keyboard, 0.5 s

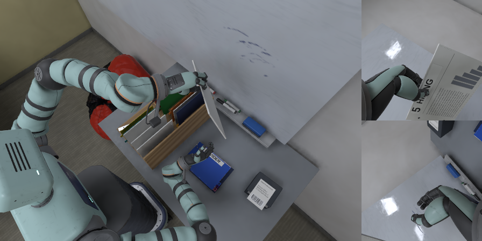R 42 811 290, 38 -87 30, 81 47 35, 22, tips 13 22 104, 17 57 105, 4 56 105. L 18 500 353, 51 79 35, -79 59 -19, 0, tips 12 -34 104, 17 -45 105, 3 -47 105. Base. Camera 1872, -7 89 45, 100 8 0

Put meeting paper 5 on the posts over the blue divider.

R> d30 r91 w32 i10 e6 l30
